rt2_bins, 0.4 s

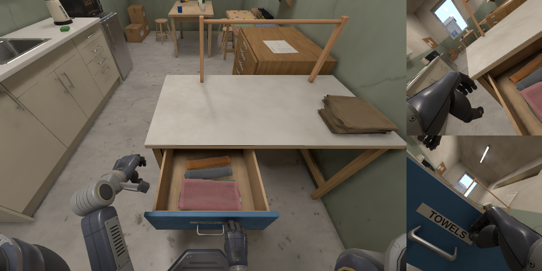R 266 -93 708, 74 2 -68, 68 2 74, 0, tips 15 42 124, 22 51 126, 4 50 124, -13 51 122, -28 53 109. L 417 238 863, 26 -4 -97, -97 -2 -25, 45, tips 15 -17 124, 21 -77 125, 4 -76 125, -13 -76 121, -27 -78 109. Base. Head 0 48. Camera 110 0 1414, 67 0 -74, 0 -100 0

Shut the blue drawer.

0 131 128 129 128 130 128 255 128 128 128 128 128 128 128 128 128 128 128 128 128 128 128 128 128 128 128 128 128 136 128 128 128 128 128 128 128 128 128 128 128 128 128 128 128 128 128 128 128 128
